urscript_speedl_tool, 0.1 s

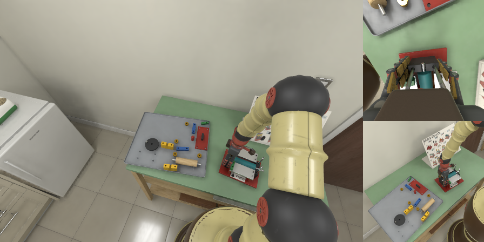R 285 907 428, -1 100 2, 48 -1 87, 79. Base. Camera 973, 0 79 61, 100 -1 0

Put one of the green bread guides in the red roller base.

speedl(in_tool([-0.053, -0.046, 0.002, -0.03, 0.07, -0.36]), a=5)
rq_move(121)
set_base([0.000, 0.000, 0.00])
